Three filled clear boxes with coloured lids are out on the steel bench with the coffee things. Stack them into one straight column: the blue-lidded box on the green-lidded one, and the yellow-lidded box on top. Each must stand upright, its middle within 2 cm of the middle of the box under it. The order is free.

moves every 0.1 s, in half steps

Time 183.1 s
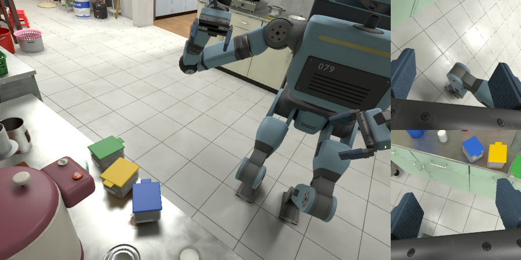C538 R519557434483557419402498519094e509613525 L608587371427563526499462592094e723615345

hold
R496510491502498500500
R489524475504498501500
R480540455506496499500
R473556440510492500500
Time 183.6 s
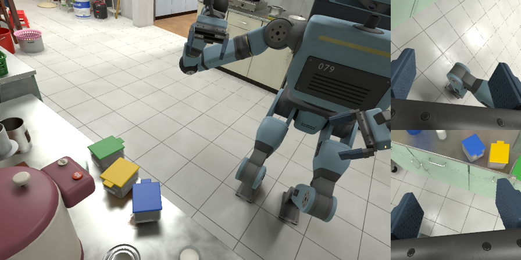C538 R517562429485559421401498517094e510613525 L608587371427563526499462592094e723615345

R469564432513492498500
R467566432513492498500e496502479
R469566432514490501500e496504469
R469566431514488501500
R469566431515488499500
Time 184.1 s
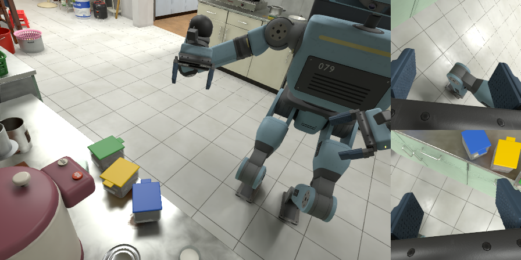C538 R508582408493570429400497506094e508614518 L608587371427563525499462593094e723615345

R469566432516488499500
R469566432516488499500
R469566431516488499500e500510437
R467566430516488501500e504512431
R469566432516490501500
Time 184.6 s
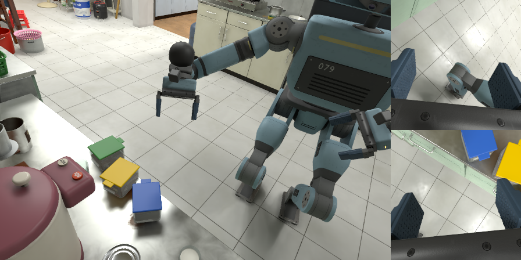C538 R499600389501581441400497494094e508615503 L608587371427563525499462592094e723615345

R469566432516490499500
R469564431516490499500
R467564430514490501500
R467566432514490501500
R469564432512490500500
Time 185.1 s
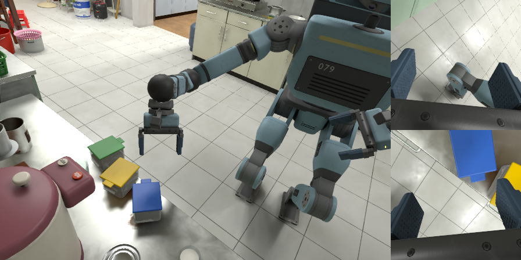C538 R491617372506588453401499485094e509615484 L608587371427563525499462593094e723615345

R469562431510492500500e518496422
R471554439508494500500e518496430
R479542455e514496450
R487524475502500500500
R496508491
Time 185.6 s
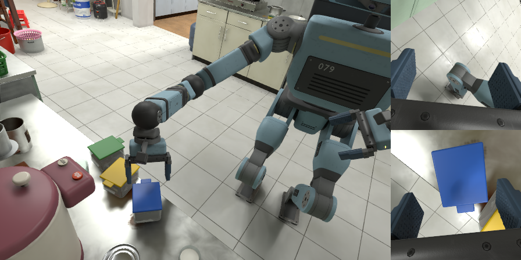C538 R485630358509591460402501480094e513613468 L608587371427563526499462592094e723615345

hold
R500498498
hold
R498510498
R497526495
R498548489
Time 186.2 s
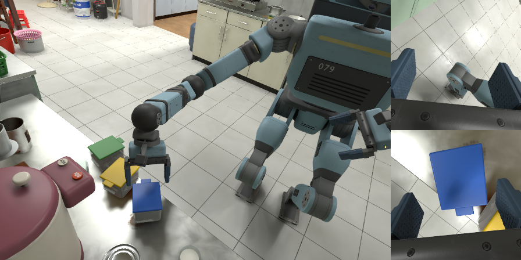C538 R485632357509591459402500480094e514614467 L608587371427563526499462592094e723615345

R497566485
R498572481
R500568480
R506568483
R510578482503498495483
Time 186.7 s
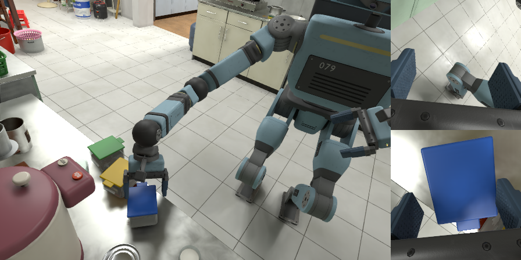C538 R483642354503591458402495482094e517616465 L609586372427563525500463593094e723615345

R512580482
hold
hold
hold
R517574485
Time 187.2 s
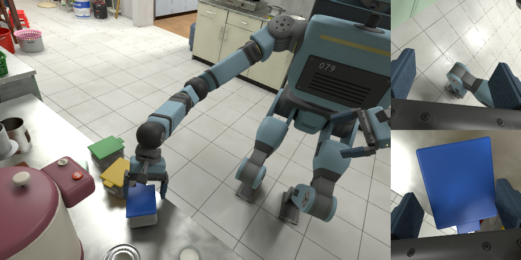C538 R483643353497591458402489484082e516616465 L610586372427563525500463593094e724615345

hold
hold
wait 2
R515550489e518512481
R515522489503492476516
R515498489
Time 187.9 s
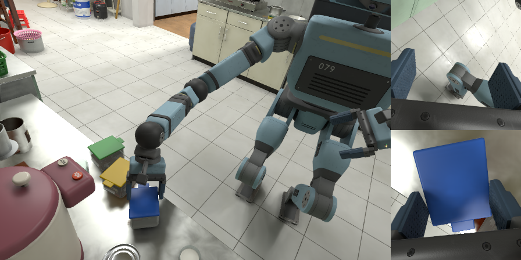C538 R483643352500591459402492482079e517616464 L609587372427563525499462593094e723615345

R512478492
R505466497
R502466502
R500482502
hold
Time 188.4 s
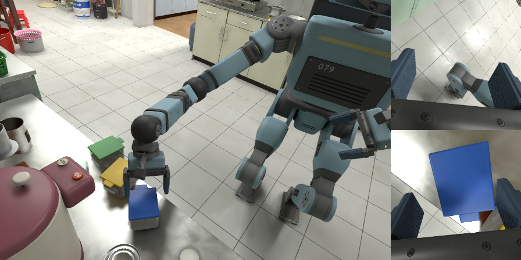C538 R485636352508591459402499480094e516613462 L608587371427563526499462592094e723615345

hold
hold
R491510496500498500500
R481526492500496500500
R489552482
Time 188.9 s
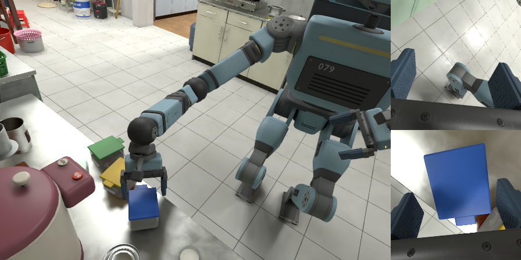C538 R483639351509591459402500479094e516613461 L608587371427563526499462592094e723615345

R501572476500498500500
R506566479
R503544486
R502520492
hold
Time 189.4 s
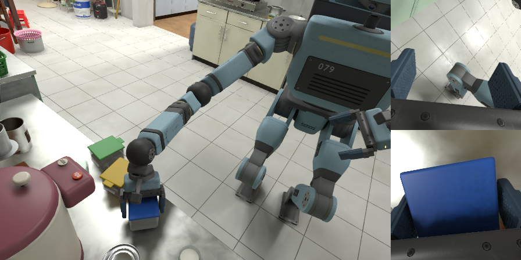C538 R483652346509591459403500478094e520614456 L608587371427563526499462592094e723615345

hold
R502500500500500500483
hold
R500502500
hold
hold
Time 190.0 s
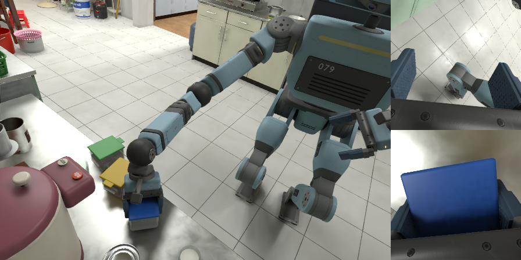C538 R483652346509591459403500478082e520614456 L608587371427563526499462592094e723615345

R500502500500500500495
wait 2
R500480500e500498498
R500456500500502500500e496494499
R498428502500510500500e487486504
R494412509500520500500e481484513
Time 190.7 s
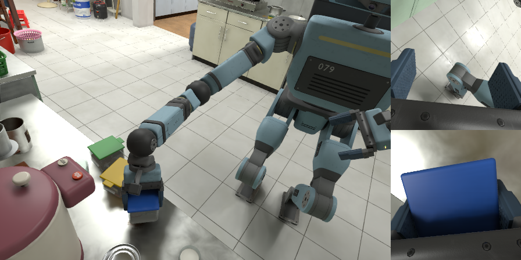C538 R483644346508591459402500481082e519613456 L608587371427563526499462592094e723615345

R487412532500528500500
R483426554500530500500
R477456573500532500500
R475482585500534500500
R470496586500534498500
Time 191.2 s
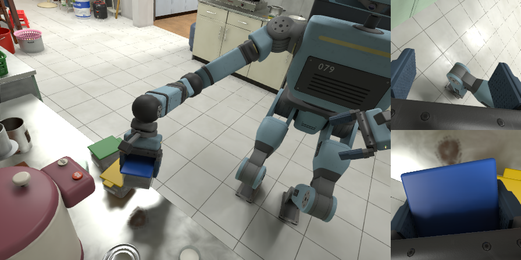C538 R477627364494591459401500514082e512613472 L608587371427563526499462592094e723615345

R467498583500534498500e490514571
R459500580500534500500e493512564
R455500572502532500500
R458502555502526500500
R468500536500518500500
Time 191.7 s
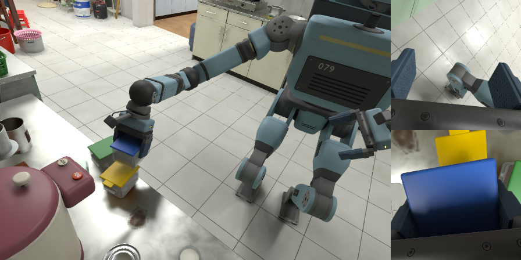C538 R467627382483591462408500540082e509615488 L608587371427563526499462592094e723615345

R482500519500510500500
hold
hold
hold
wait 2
R485498511500506500500
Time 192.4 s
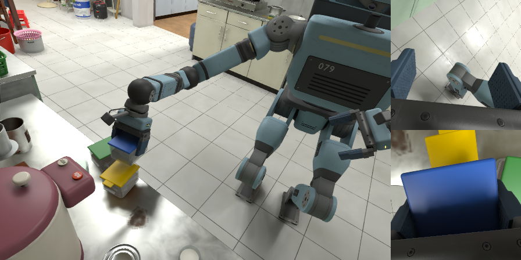C538 R464627384482591463410500545082e509615490 L608587371427563526499462592094e723615345

R469500524500514500500
R448500534500520500500
R431502539500526500500
R422504543500528500500e493492507
R425510540500526500500
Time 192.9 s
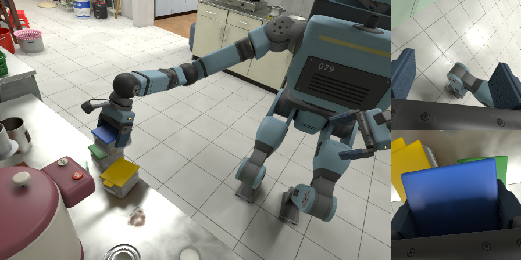C538 R447628395474591468422500563082e507613493 L608587371427563526499462592094e723615345

R439524530500518502500
R457536522500510502500
R479534512
R495524503500502500500
R500512500
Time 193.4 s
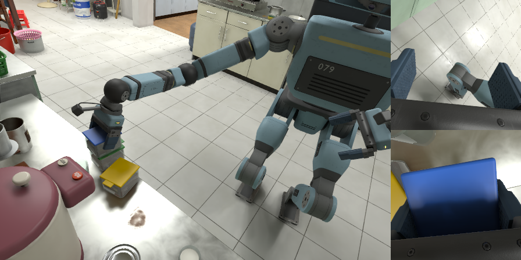C538 R439636398471591470427500569082e507613494 L608587371427563526499462592094e723615345

hold
hold
R500502500500500500513
hold
hold
hold
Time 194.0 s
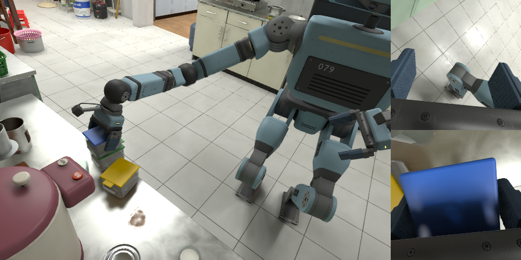C538 R439636398471591470427500569094e507613494 L608587371427563526499462592094e723615345

hold
hold
R507482506
R514464513
R519446518
R525436517
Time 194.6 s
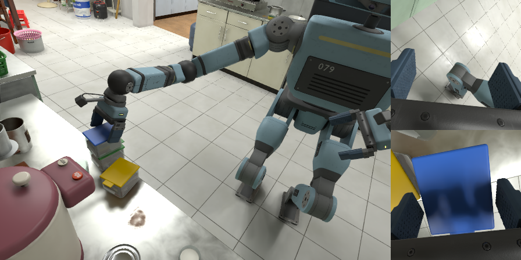C538 R442629401471591470427500569094e506612498 L608587371427563526499462592094e723615345

R538440493500494498500e496492501
R548454465500486500500e501498476
R550480437500480500500e505502454
R546502424502480500500e508506442
R541520417500480500500
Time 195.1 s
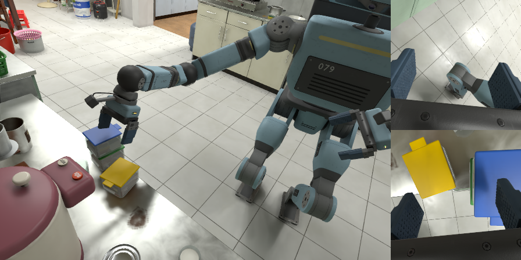C538 R455621388476591466418500557094e506611491 L608587371427563526499462592094e723615345

R537532420500478500500
R528550434500480500500
R516566450500482500500
R504562472498488500500
R498546489498494500500
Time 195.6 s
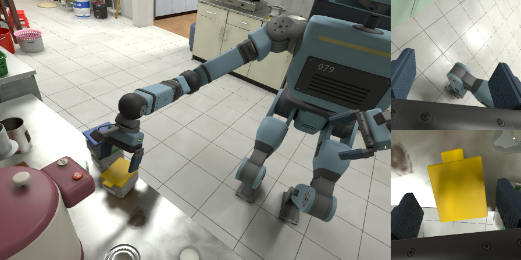C538 R460635374482591463410500544094e510614479 L608587371427563526499462592094e723615345

R496524497
hold
hold
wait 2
R500518500
R498540500
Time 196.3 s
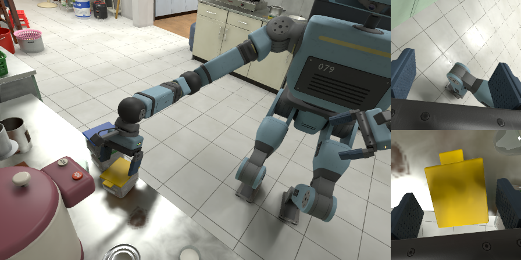C538 R460638373482591462410500543094e511616479 L608587371427563526499462592094e723615345

R498556498e515520495
R499560496
R498552498
R498534500
R500516500
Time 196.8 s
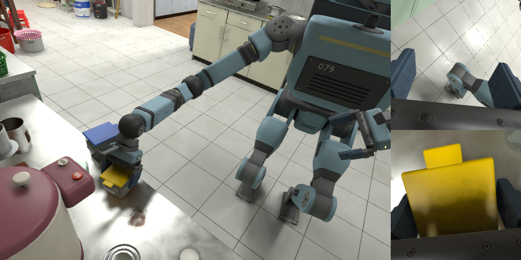C538 R459652373482591462410500543094e514620478 L608587371427563526499462592094e723615345

hold
hold
R500498500500500500483
hold
hold
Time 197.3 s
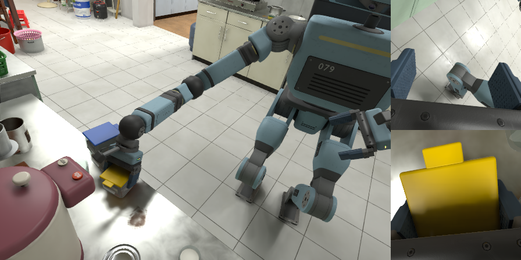C538 R459653373482591462410500543082e514620478 L608587371427563526499462592094e723615345

hold
hold
R498500500500500500495
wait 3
R500482500
R500462500
R500438500500504500500
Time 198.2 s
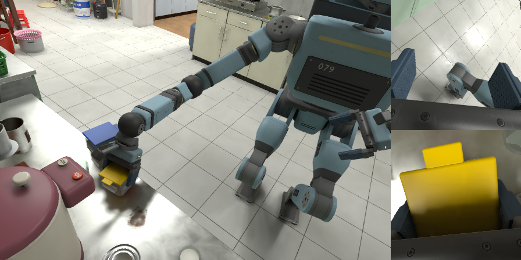C538 R459650373482591462410500543082e513618478 L608587371427563526499462592094e723615345

R502422500500508500500
R500414500500510500500
R498412502500512500500e488476487
R497414504500512500500e491478486
R497420505500512500500
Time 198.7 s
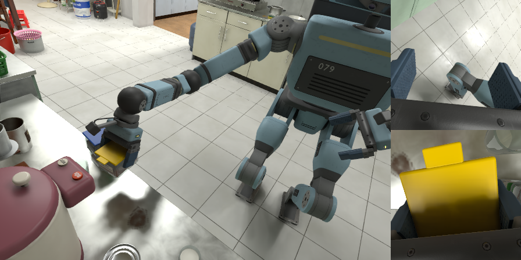C538 R459626373478591464415500552082e510612477 L608587371427563526499462592094e723615345

R492438511500510500500
R489458512500508500500
R494480507
R498494502
hold
hold
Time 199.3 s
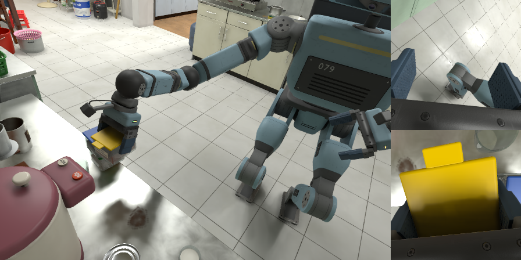C538 R457616375476591466418500557082e508608476 L608587371427563526499462592094e723615345

R491486514500504500500
R480476531500508500500
R463476550500510500500
R450484563500512500500
R445496572500514500500
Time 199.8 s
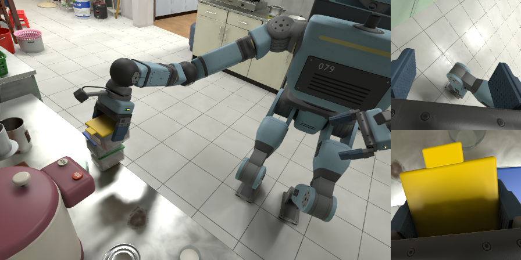C538 R451612383474591467422500562082e505606483 L608587371427563526499462592094e723615345

R447508571500514500500e493502545
R458526557500510500500
R470538539
R483534521502502500500
R496522507
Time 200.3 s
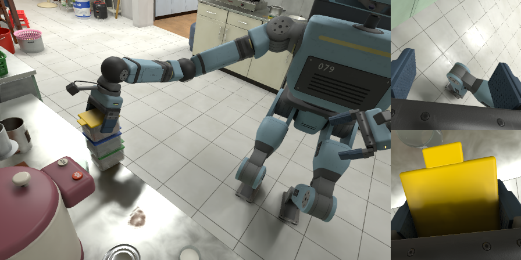C538 R439619399472591470427500569082e504607493 L608587371427563526499462592094e723615345

R502510498
hold
R500502500
hold
R500502500500500500513
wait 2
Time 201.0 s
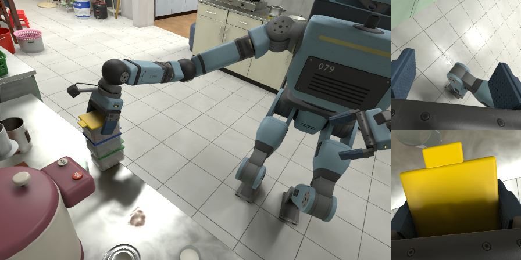C538 R439620399471591470427500569083e504608493 L608587371427563526499462592094e723615345

hold
R502498500
R507482507
R513462515
R522442523
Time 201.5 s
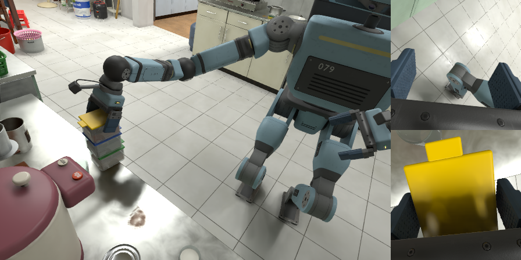C538 R441616400471591470427500569094e503607495 L608587371427563526499462592094e723615345

R529432528
R543434537e495490536
R558444544e499496547
R570460549e501500557
R574476550
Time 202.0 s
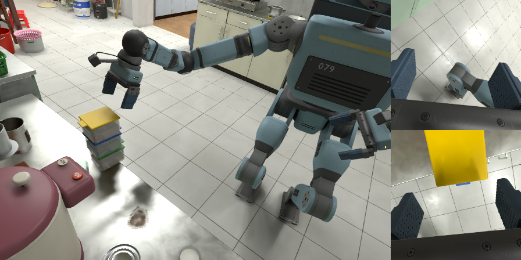C538 R454600411471591470428500569094e502605507 L608587371427563526499462592094e723615345

R563486541
R545492529
R524498513
R507500504
hold
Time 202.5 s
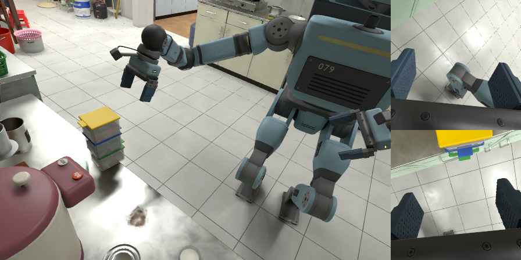C538 R465598418471591470428500569094e503604516 L608587371427563526499462592094e723615345

hold
hold
hold
hold
hold
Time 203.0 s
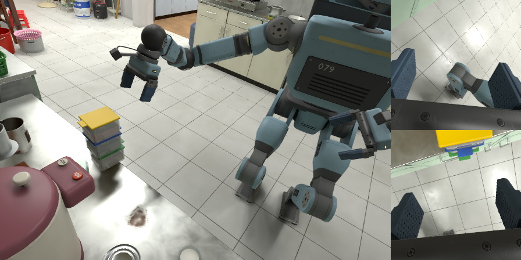C538 R465598418471591470428500569094e503604516 L608587371427563526499462592094e723615345

hold
hold
hold
hold
hold
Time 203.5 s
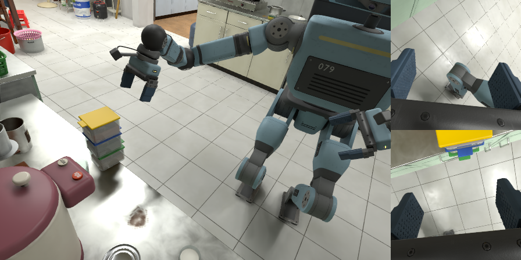C538 R465598418471591470428500569094e503604516 L608587371427563526499462592094e723615345

done
